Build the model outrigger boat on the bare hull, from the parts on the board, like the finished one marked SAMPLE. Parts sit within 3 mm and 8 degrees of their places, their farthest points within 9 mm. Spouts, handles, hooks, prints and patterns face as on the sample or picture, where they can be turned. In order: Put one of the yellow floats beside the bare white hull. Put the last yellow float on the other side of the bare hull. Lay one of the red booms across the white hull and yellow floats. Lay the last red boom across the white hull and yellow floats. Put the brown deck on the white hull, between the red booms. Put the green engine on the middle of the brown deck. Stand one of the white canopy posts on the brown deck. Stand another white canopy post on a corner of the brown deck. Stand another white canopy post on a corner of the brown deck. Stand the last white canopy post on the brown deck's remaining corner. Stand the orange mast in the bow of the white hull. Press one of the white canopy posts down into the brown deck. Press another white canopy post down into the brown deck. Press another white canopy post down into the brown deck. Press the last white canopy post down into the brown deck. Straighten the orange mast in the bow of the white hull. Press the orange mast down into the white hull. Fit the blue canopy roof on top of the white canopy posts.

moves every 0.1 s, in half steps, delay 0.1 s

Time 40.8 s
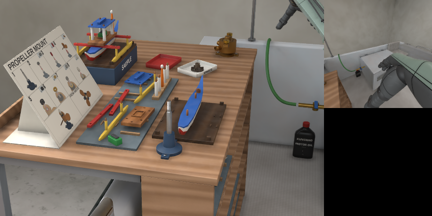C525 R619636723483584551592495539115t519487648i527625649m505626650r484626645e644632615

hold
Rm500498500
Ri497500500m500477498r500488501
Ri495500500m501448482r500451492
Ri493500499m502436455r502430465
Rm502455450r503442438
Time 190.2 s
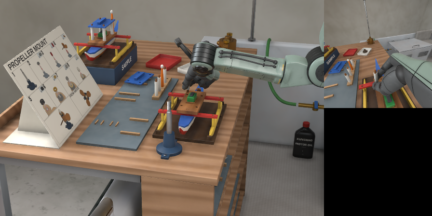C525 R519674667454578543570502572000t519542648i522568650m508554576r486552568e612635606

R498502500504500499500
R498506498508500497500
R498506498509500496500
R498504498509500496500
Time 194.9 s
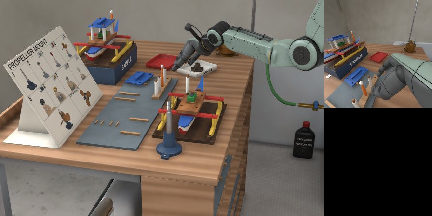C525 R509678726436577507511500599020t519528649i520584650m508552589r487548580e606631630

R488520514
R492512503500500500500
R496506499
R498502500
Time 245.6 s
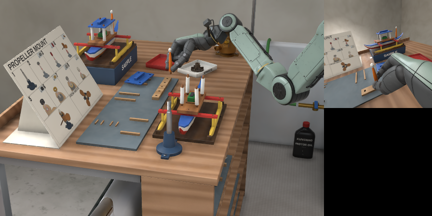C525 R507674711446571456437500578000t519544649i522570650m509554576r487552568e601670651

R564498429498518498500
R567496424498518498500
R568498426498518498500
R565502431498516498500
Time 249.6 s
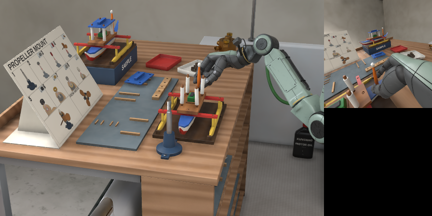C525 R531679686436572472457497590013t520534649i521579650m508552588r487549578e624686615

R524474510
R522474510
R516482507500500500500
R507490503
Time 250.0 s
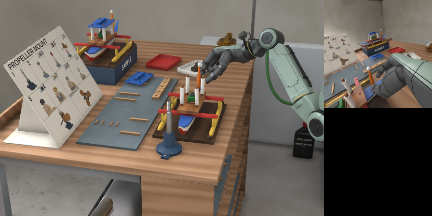C525 R535674688436571472457496590013t520533649i521579650m508552590r487548579e624686617

hold
R500500500
hold
R500496500
R500486500e500486500
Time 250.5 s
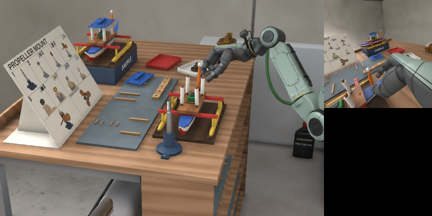C525 R536673688436571472457496590013t520533649i521579650m508552590r487548579e624686617

R500470500e502468498
R500456500e500458500
R500448500e497458505
R500452500e498460502
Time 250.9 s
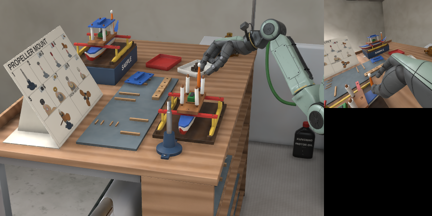C525 R536665688436571472457496590013t520533649i521579650m508552590r487548579e623680617

R500458500e500460500
R500460500e500460500
R500460500e500460500
R500462500e502460498
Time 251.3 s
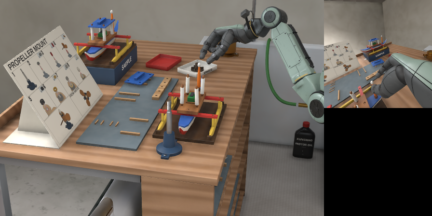C525 R536655688436571472457496590013t520533649i521579650m508552590r487548579e623671618

R500464500e501460496
R500470500e505460493
R500484500e505474493
hold
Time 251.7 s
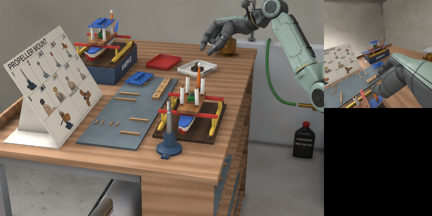C525 R536648688436571472457496590013t520533649i521579650m508552590r487548579e623662618

hold
hold
hold
R498500498503496495500t500501500i500499500
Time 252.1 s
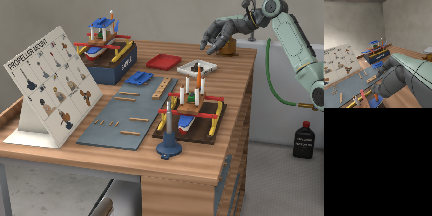C525 R536648688436571472457496590013t520533649i521579650m508552590r487548579e624661617

R493502497506490491500t500505500i500495500
R487504498510484486500
R485506497513480481500t500505500i501494500
R483506495514478477500t500505500i501494500
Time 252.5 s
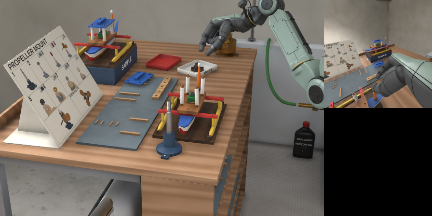C525 R534649687445578471449495586006t520538649i521575650m508552590r487548579e621660620

R483506495516476477500t500505500i501494500
R483506495516476477500t499505500i500494500
R485508495514478477500t499505500i500494500
R485508495514478479500t500505500i501494500
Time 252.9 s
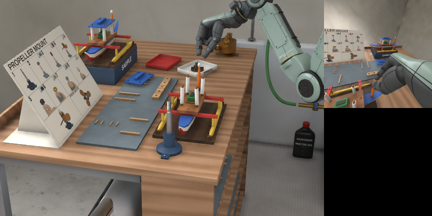C525 R531652686465590473434496575000t519544649i522568651m508552590r487548579e615658627

R485510495513480481500t500505500
R489510496510486486500t500502499i500497499
R493508497506490491500t501506498i501492498m500500498r500500499
R498508498i501493498m500499496r500500496
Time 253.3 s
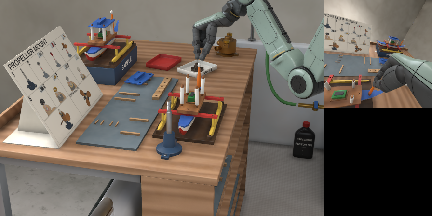C525 R529654686480595477424499565000t519547649i522563651m508552590r487548579e609656631

R500508500t501504499i501495499
Rm500500496r500500496
Rt500505499r500501498
Rt500505499i500497499m500501498
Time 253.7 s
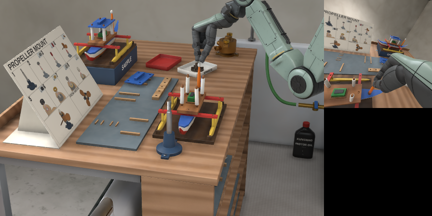C525 R529655686481596477423500564000t520547649i523561650m508552585r487548575e609656631

Rt500504499i500498500m500501500
Ri500499500m500501501r500500501
Rt501505498i501498499m500500502r500500502
Ri501496499m501500500r500500501
Rm500500499r500500499
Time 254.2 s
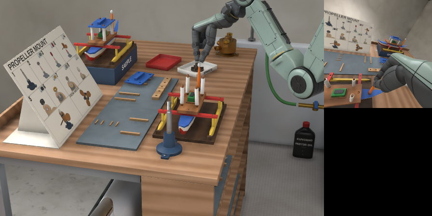C525 R529655686481596477423500564000t519548649i523563650m508552585r487549575e609656631

R500502500t500504499m500500498
R498508502r500500498
R497514505500500498500m500500499
R496512503m500500499
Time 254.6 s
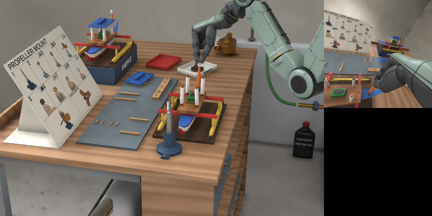C525 R529657686481596477423500564000t519547649i523562650m508552583r487549574e609656631

R498510500i500497499
R500510500t501505498i501495498
R502514500t501506498i501494498
R502518498
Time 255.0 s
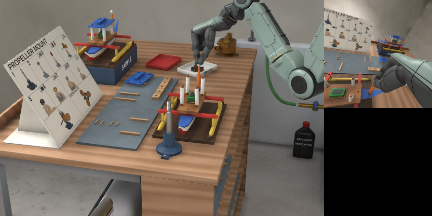C525 R529658686481596477423500564000t519549648i523560650m508552582r487549573e609656630

R500516498t501504499i499500500m500500501r500500501
R498508500t501505499m500500502r500500502
R500506500m500500503r500500502
Rt502511497i501492497m500500499r500500499
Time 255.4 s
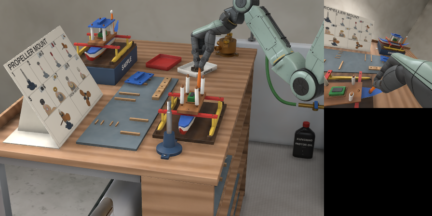C525 R529661686482596477423501564000t518547649i522561650m508552584r487549575e610657629

Rt502506499i501496499m500500497r500501498
Rt502505499i500498499m500500498
Rt502503499i500501500m500500502r500500502
Rt502504499m500500504r500499504
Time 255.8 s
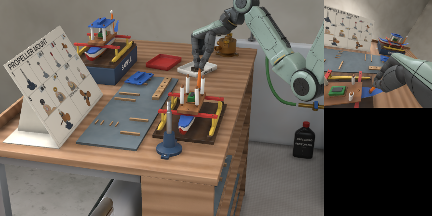C525 R529662686482596477423500564000t518547649i523561650m508552582r487550573e611657629

Rt502503499m500500505r500499504
Rt502505499m500500504r500499503
hold
Ri500499500r500500501
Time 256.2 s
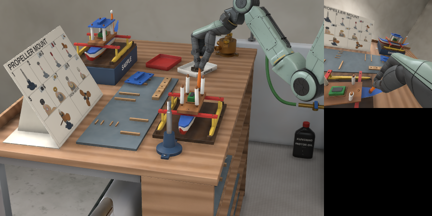C525 R529662686482596477423500564000t518547649i523561650m508552588r487548578e611657629

R500498500i500501500r500500501
R500496500t502505499i500499500
R500494500t502508498i501495498m500500498r500500499
R500492500t502505499i500499500r500500498
R500492500t502505499i501496499
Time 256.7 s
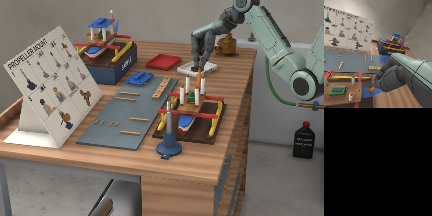C525 R529661686482596477423500564000t518548649i523562650m508552588r487548579e610657629

R500492500m500500498r500501497
R500490500t502504499i501496499m500500498
R500488500t501502499i500498499m500500499r500500499
R500482500m500500501r500499501
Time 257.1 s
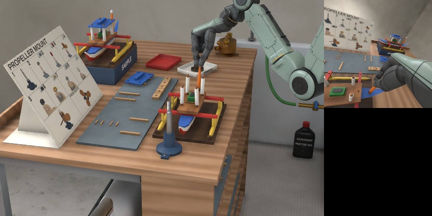C525 R529659686482596477423500564000t518549649i523563651m508552586r487549576e610656630

R500476500t501501499i500499500m500500502r500499502
R500480500t501502499i499502500m500500503r500500503
R500486500i500502500
R500490500t501505499i500499500m500500501r500500501
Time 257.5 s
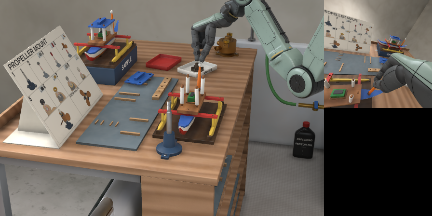C525 R529655686482596477423500564000t518547649i523561650m508552587r487548577e608655632

R500494500t501504499i500501500
Rt501505499i501500500
Rt502505499i501497499m500500498r500500498
Rm500500497r500500497
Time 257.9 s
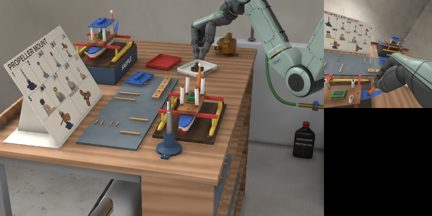C525 R529653686482596477423500564000t518548649i523563651m508552588r487549578e608655633

Rt501504499m500500496r500500497
Rm500500497r500501497
Rm500500498
Rt502501499i500500499
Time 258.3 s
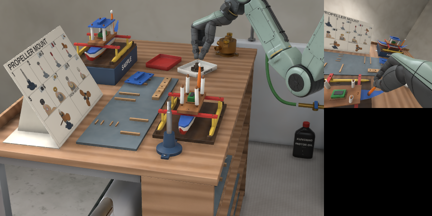C525 R529653686482596477423500564000t518549649i523563651m508552584r487549575e608655633

Rt520510497i498522504m500499511r500499503
Rt546526486i499562498m498513545r499498526
Rt554542470i506591477m496567565r496531563
Rt536551455i510580463m498619533r492595558
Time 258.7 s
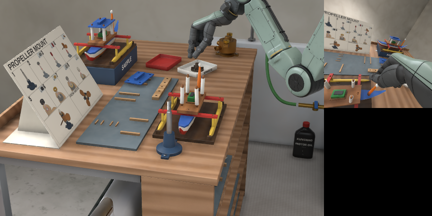C525 R529654686482596477423500564000t553565642i522608653m507556616r486546591e608655632

Rt507550452i511544471m500614490r492617517
Rt491533468i507515486r495585482
Rt498513485i503504496m501513490
Rt499499502i496486513m500483512
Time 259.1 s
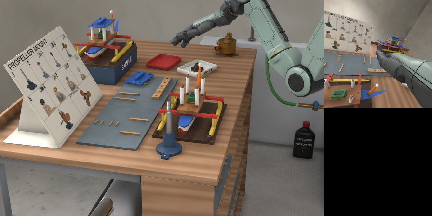C525 R529654686482596477423500564035t572621589i534669620m506681626r478664626e608655632

Rt498480513i489448532m499432525r501472516
Rt483463517i490410531m500390493r505410513
Rt468450507i494414515m502400453r508388469
Rt464454494m504447447r507421438
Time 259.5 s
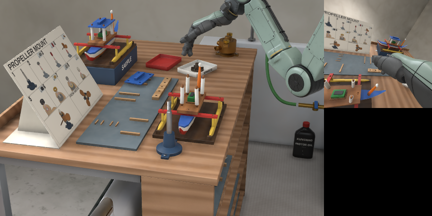C525 R529654686482596477423501564000t561595605i523599654m505582639r481600642e608655633

Rt475469493i500480497
Rt486484495m500497491
Rt495496497i501496499m500499493
R500500498500500502500t498498499i500496499m500500494
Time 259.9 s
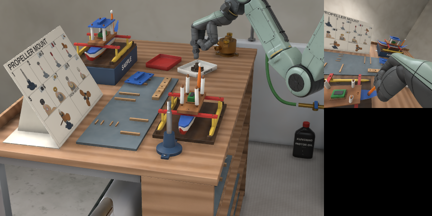C525 R529654686482596477423500564000t530555598i522566651m508552595r486548581e608655632

R502502491501496506500t498498499i501493498
R505502483502490510500
R505504475501484514500t498499499
R508508468499480516500
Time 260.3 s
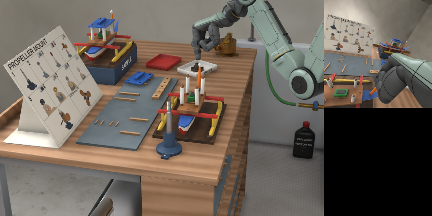C525 R529654683478595477420495560000t528553597i523559649m508552590r486548580e610656630

R510508464500478520500
R509508462500476522500
R509508462500476522500
R508508464500476520500
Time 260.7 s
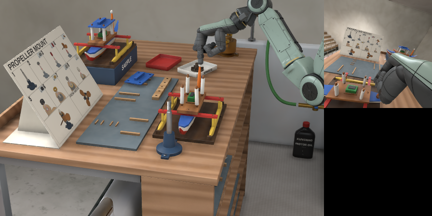C525 R531655675468591473413482545000t527553597i523558649m508552590r486548580e617659624

R507508470499480518500
R505510475499484516500
R505510483500488510500
R502510489499494506500
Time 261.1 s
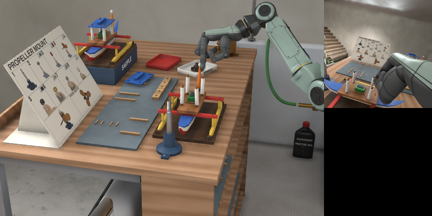C525 R532657668460586468410471532000t527553597i523558649m508552590r486548580e622661618

R501510496498498502500
R500508498
hold
hold
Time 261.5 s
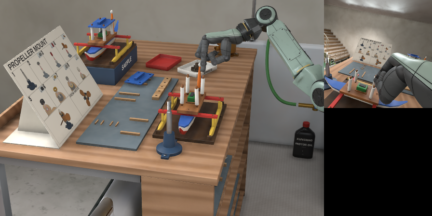C525 R532659667459585467410469531000t527553597i523558649m508552590r486548580e623661617

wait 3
R502506502
R502512500
R502514500
R500514500
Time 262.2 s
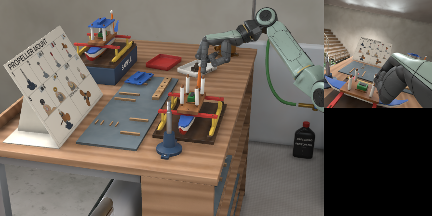C525 R532661667460585467410469531000t527553597i523558649m508552590r486548580e624661616

R498510500
R498506500
R500506498502498500500
R497508496
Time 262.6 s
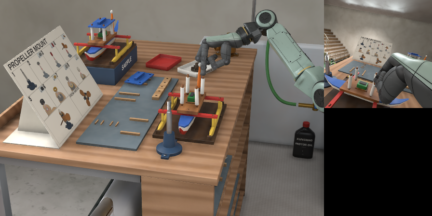C525 R532662668459585467410469531000t527553597i523558649m508552590r486548580e624661615

R497510496500500500500
R497512496
R497514496
R497516496
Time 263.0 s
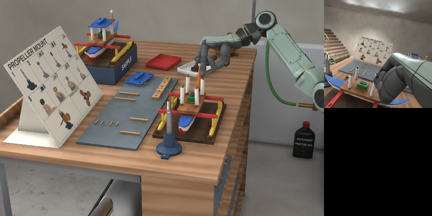C525 R532663667459585467410468530000t527553597i523558649m508552590r486548580e624661615

R497514496
hold
R498512498
hold
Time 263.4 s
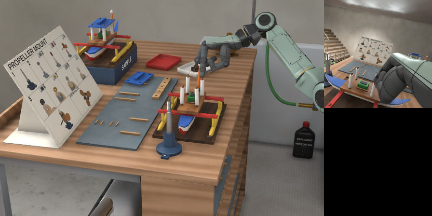C525 R531663667459585467410468530000t527553597i523558649m508552590r486548580e625661614

hold
hold
R500516498
R500522498
R500526498i500499500
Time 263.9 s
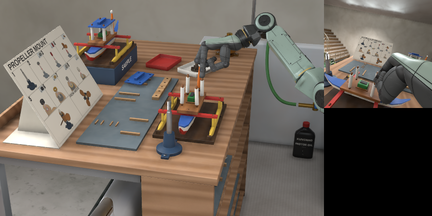C525 R531664667459585467410468530000t527553597i523558649m508552590r486548580e625661614

R497532496
R497538496i499500500
R497542496
R497544496
